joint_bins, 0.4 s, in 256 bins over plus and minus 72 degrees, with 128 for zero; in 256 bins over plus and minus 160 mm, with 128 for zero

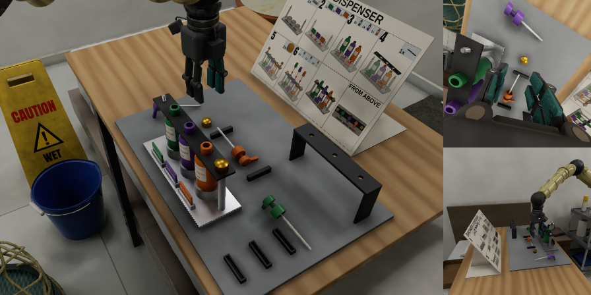R joints 130 12 47 89 -46 -65 120, 779 26 144, 0 0 -100, 93 37 0, 46. Torso joints 515. Camera 592 -684 653, 22 69 -69, 95 -30 0

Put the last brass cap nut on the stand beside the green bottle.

120 123 128 127 123 134 123 105 128
